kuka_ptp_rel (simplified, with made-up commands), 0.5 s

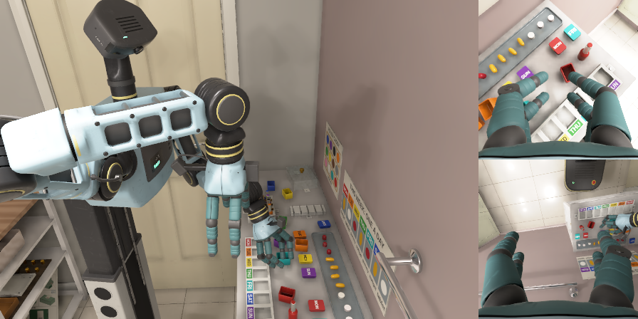R joints -2 122 23 118 -53 91 126, 364 -305 456, 0 0 -100, 0 100 0, 112, tips 19 -66 131, 19 66 131, -19 66 131, -19 -66 131. L joints 8 8 -43 106 6 -71 99, 446 -29 107, 46 -34 -82, -60 -80 -1, 28, tips 18 22 131, 19 -22 131, -19 -23 131, -19 23 131. Torso joints 865. Base. Camera 467 -770 831, -15 87 -46, 99 14 -5

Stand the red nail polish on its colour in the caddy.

R: PTP_REL {A1 -0.05, A2 0.18, A3 0.16, A4 0.08, A5 0.14, A6 -0.06, A7 0.16}
L: PTP_REL {A1 13.92, A2 -13.20, A3 -7.36, A4 -24.94, A5 -1.37, A6 6.41, A7 7.85}
L: GRIP(27.9)
